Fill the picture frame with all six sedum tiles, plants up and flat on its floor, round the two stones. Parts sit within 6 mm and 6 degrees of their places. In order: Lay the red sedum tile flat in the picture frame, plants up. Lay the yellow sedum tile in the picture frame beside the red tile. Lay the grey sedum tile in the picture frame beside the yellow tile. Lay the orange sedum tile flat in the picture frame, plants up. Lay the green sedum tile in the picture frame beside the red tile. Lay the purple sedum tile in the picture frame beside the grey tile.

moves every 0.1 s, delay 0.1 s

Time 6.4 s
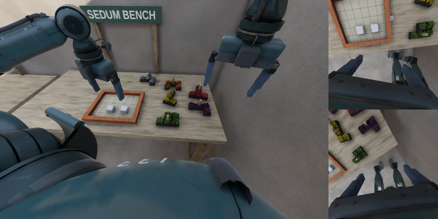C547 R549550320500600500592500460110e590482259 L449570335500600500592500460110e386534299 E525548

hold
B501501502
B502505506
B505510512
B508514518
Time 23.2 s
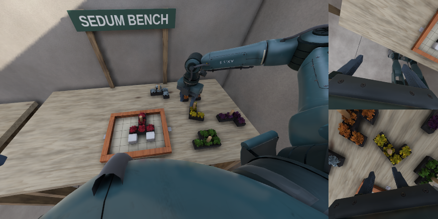C547 R535603361501600502579500439048e596526325 L394570267500600500593500536110e374534197 E480548

R524514508499504500500
R511516504e502503499
R503514501
R500510500
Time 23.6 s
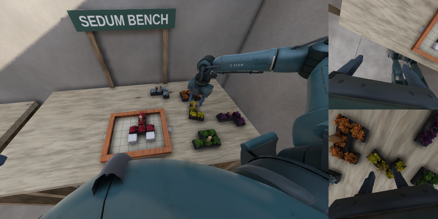C547 R546609365500600500575500434048e602530322 L394570267500600500593500536110e374534197 E480548

R500506500
R500503500
hold
hold
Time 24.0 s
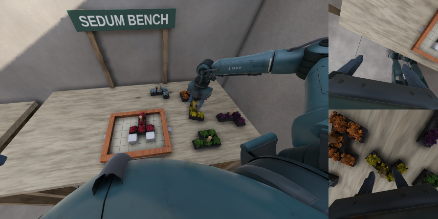C547 R546612365500600500575500434048e601530322 L394570267500600500593500536110e374534197 E480548

hold
R498503500500500500482
R497506499500500501460
R497507499500500501460
R498505500500500500464
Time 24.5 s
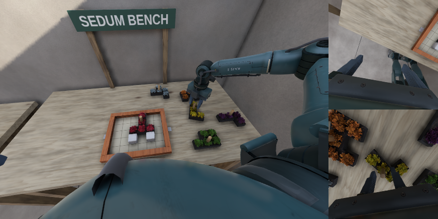C547 R545613365500600500575500434036e601531322 L394570267500600500593500536110e375534197 E480548

hold
hold
hold
R501491500
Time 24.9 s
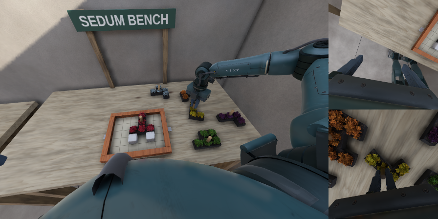C547 R545615365500600500575500434013e600531323 L394570267500600500593500536110e375534197 E480548

R500480500
R494468499500502500500
R487461498500505500500
R473460495500510500500e488481505
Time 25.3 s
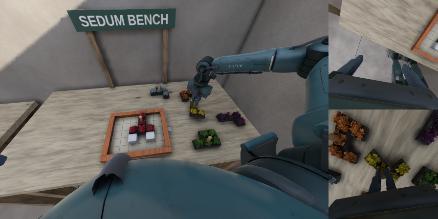C547 R544607364500600500574500433013e601529322 L394570267500600500593500536110e374534197 E480548

R458465492500515500500e476479512
R448478491500519500500e466483517
R443490490499521500500e458489520
R441497489500522500500e454491519
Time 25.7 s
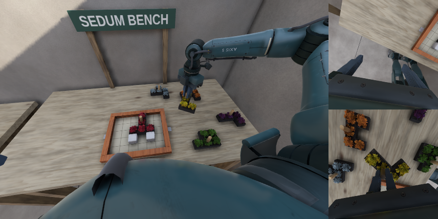C547 R527592361500600500558500419013e592521326 L394570267500600500593500536110e374534197 E480548

R441499489500522500500e451492516
R441500489500522500500e449495513
R441500489500523501500e448496509
R441500489500523501500
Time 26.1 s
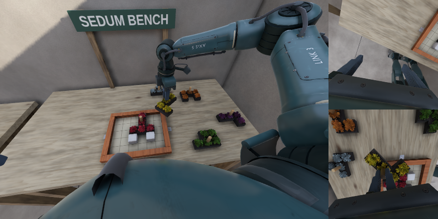C547 R501592356501600500528500404013e570518333 L394570267500600500593500536110e374534197 E480548

R442500489500522500500
R441500489500522500500
R442502489501522500500
R445507490501521500500
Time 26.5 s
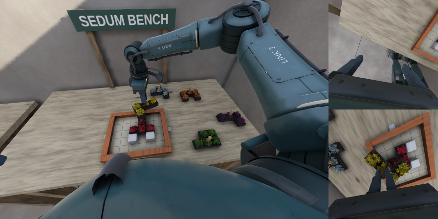C547 R475592350500600499494499400013e545518334 L394570267500600500593500536110e374534197 E480548

R449511491500519501500
R462515493500514501500
R477517496501509501500
R491515499
